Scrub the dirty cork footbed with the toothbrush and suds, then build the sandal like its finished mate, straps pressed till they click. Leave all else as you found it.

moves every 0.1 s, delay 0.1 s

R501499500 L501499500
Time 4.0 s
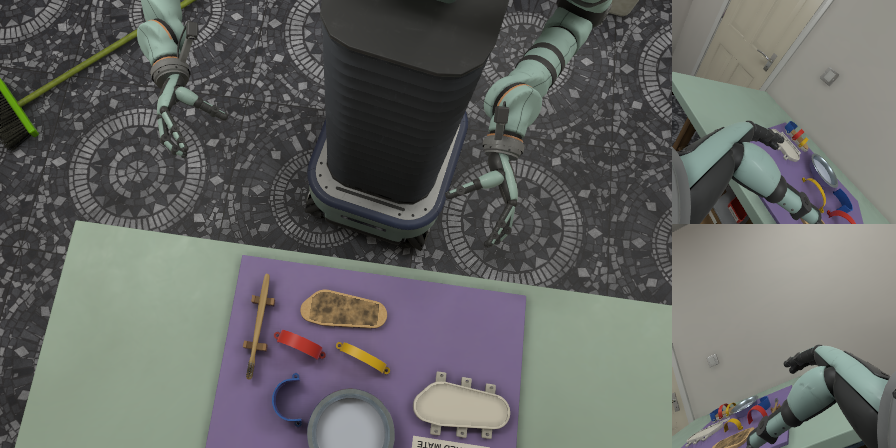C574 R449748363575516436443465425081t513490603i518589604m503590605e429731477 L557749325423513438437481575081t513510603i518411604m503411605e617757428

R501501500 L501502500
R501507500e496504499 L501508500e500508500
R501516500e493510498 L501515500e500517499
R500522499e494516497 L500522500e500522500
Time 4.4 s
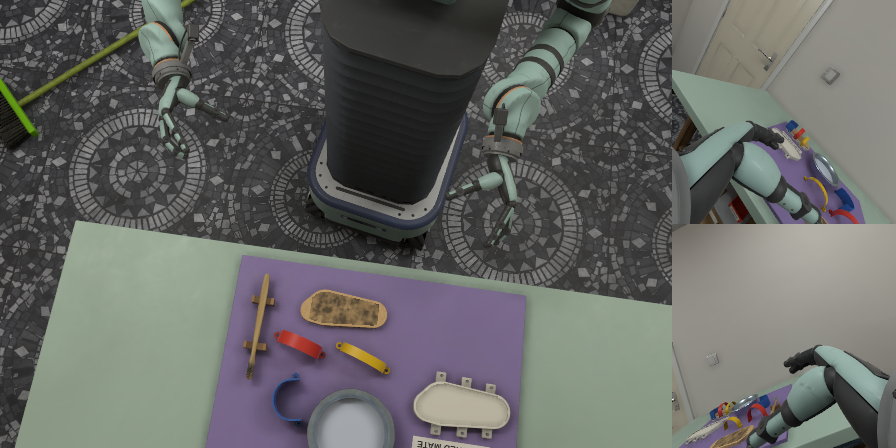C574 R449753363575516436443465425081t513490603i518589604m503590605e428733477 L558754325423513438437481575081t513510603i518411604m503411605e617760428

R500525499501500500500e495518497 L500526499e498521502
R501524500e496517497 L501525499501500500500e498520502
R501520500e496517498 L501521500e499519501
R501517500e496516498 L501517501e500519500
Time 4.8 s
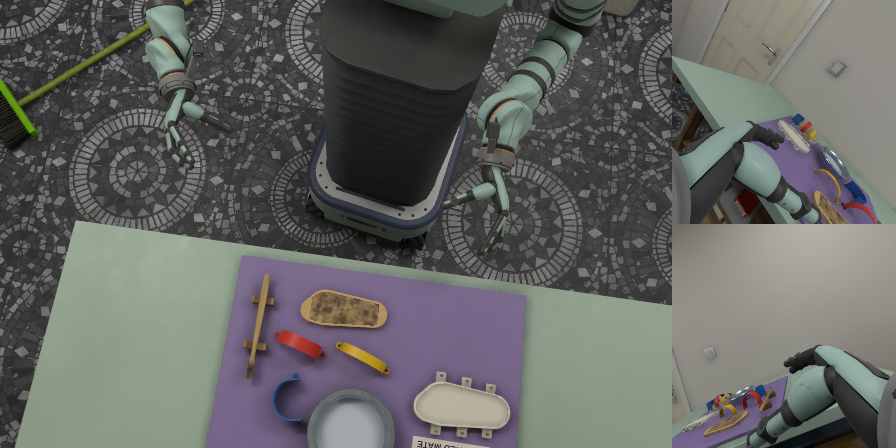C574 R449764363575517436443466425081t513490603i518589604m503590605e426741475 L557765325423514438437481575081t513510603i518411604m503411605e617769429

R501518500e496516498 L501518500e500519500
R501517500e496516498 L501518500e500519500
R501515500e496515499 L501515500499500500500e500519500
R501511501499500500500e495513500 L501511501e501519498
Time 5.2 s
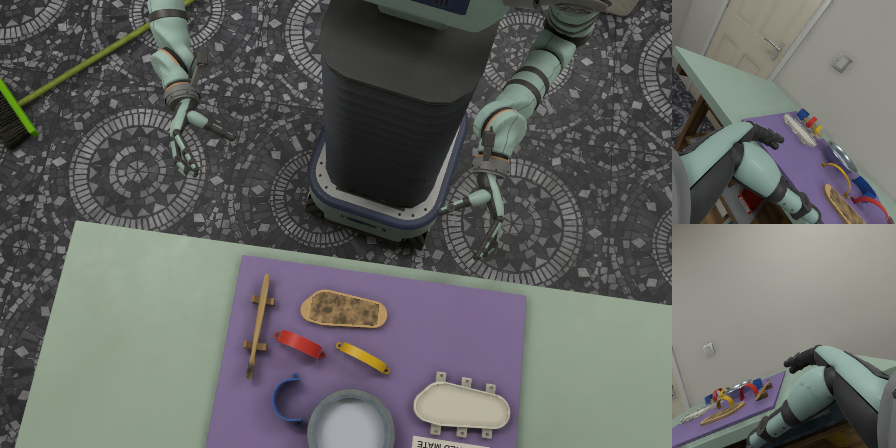C574 R449772363575516436443466425081t513490603i518589604m503590605e425748475 L557773325423514438437481575081t513510603i518411604m503411605e617777429

Re495505499 Le501512498
L501499500499500501500
hold
hold
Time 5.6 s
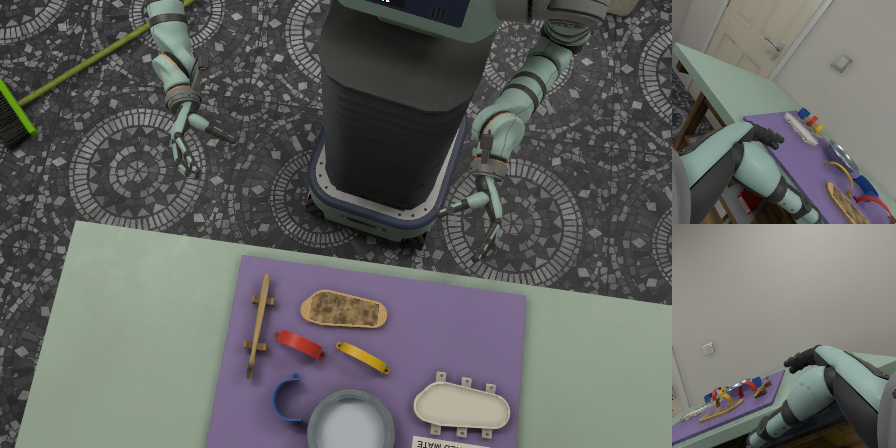C574 R449773363575516436443465425081t513490603i518589604m503590605e423749475 L557774324423513438437482575081t513510603i518411604m503411605e617781429

hold
R501499500
B507499506
B521498519
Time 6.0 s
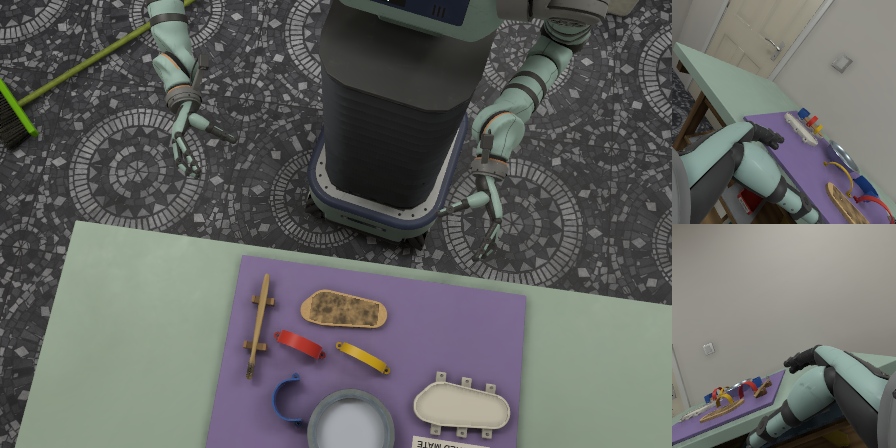C574 R449773362575516436444465425081t513490603i518589604m503590605e423749473 L558774324423513437436482575081t513510603i518411604m503411605e617780428

B536498533
L498502493 B546498543
B549497546
B545497542
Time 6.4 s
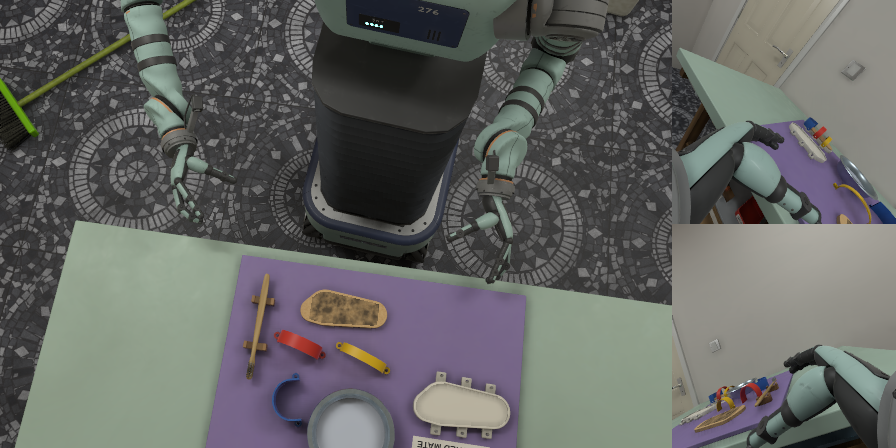C574 R451774333582516446453466419081t513490603i518589604m503590605e412749441 L564775309431513429428481567081t513510603i518411604m503411605e610781420

B534498532
B519499517
hold
hold
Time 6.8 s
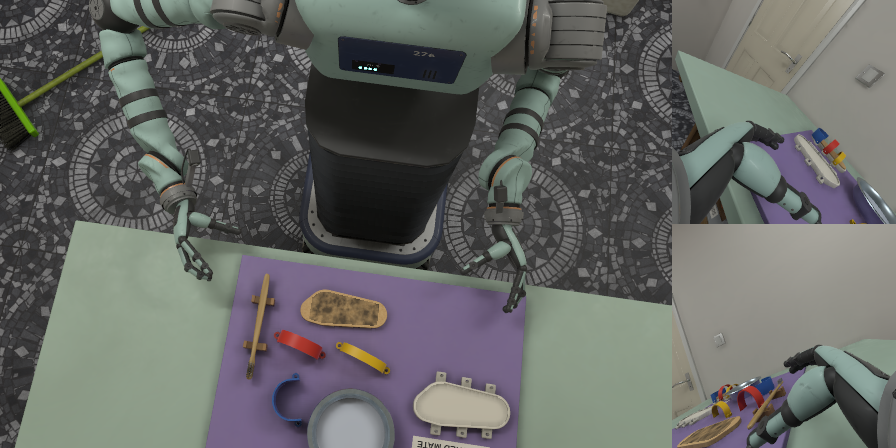C574 R454774319586516451458466416081t513490603i518589604m503590605e408749425 L568775301435513425424481562081t513510603i518411604m503411605e607780416

hold
hold
hold
hold
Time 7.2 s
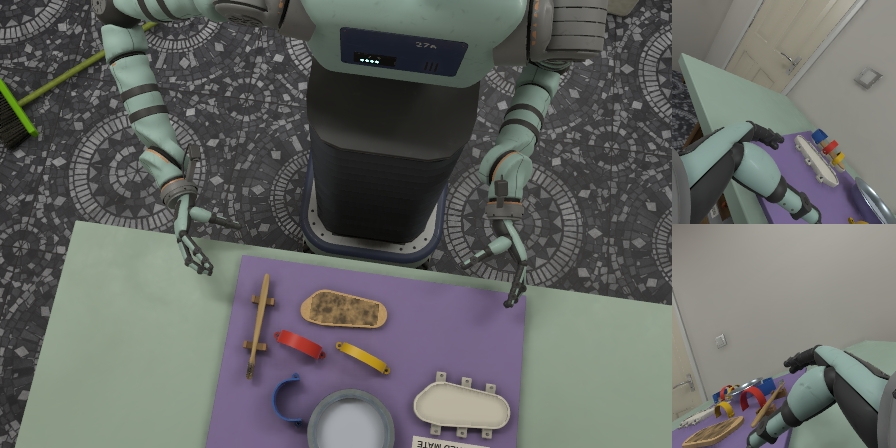C574 R454773320586516451458465416081t513490603i518589604m503590605e408749425 L568775302435513425424481562081t513510603i518411604m503411605e607780415

R501498501 L501499501
hold
hold
R500498499 L501499500
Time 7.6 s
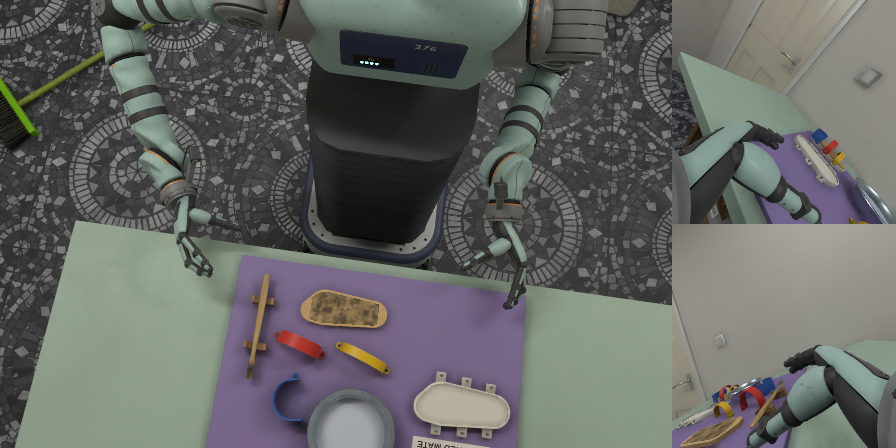C574 R454773320586516451458465416081t513490603i518589604m503590605e408749425 L568774302435513425424481562081t513510603i518411604m503411605e607780415

R495498494502502503500t500506501i500494501m500494500 L502497496499503496500
R488498487504505507500t500511501i500489501m500488500 L504495492497506491500
R480497478506508512500t500511501i500488501m500488500 L508492486496508485500
R473498470508510516500t500512500i500489500m500488500 L510488482494511480500
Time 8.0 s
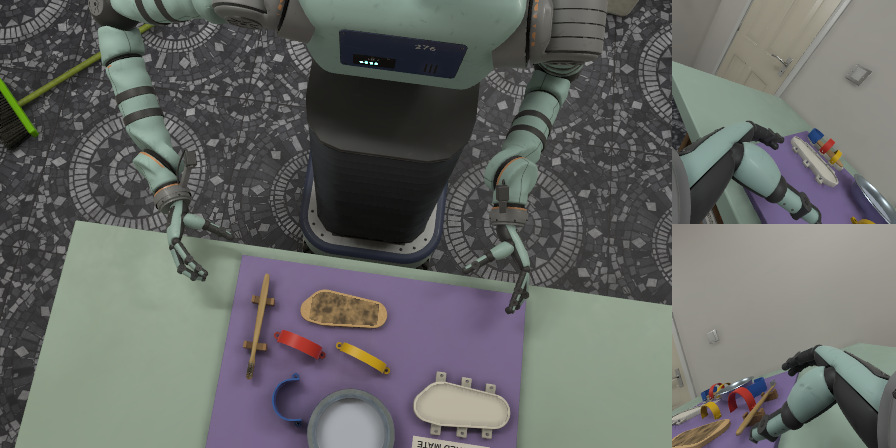C574 R448773314580527446456466417067t513499605i518578606m503579605e407748423 L569773299432519429427494568081t513510603i518411604m503411605e616780409

R467499463511511519500t500511500i500489500m500488500 L512483477492513475500e558482453
R464502459515510521500t500512500i500490500m500488500 L514477473491514472500
R469508459519504522500t500512500i500489500m500488500 L514471471490513471500
R475512463521497520500t500511500i500488500m500488500 L514467473489511472500
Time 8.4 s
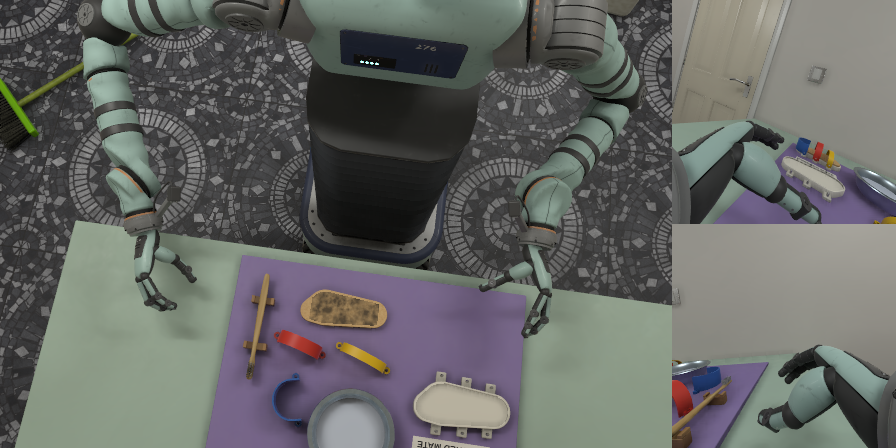C574 R434777297561560448457471415040t513513605i518565606m503565605e402741409 L575764287430538439447530579081t513510603i518411604m503411605e641769387

R484508475516493515500t500510500i500494500m500495500 L511471481491508479500
R495502489509492508500t500503500i500495500m500495500 L507478489494504486500
R502499496506491504500t500501500m500499500 L505482494495503490500e514479484
R503499497505491503500t501507498i500492498m500496499 L504483494495503491500e512479485
